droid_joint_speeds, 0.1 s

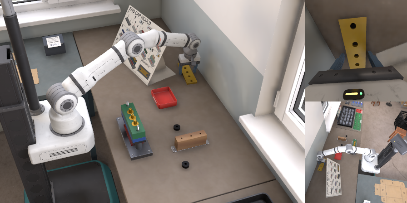R joints -16 62 50 11 65 107, 762 239 757, 1 17 -98, -100 8 1, 72. Torso joints 353. Base. Camera 69 -1370 2015, 22 73 -65, 96 -29 0

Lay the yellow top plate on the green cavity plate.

[0.00, 0.02, -0.02, 0.00, 0.00, 0.00, 0.69, 0.000, 0.000, 0.000, 0.00]
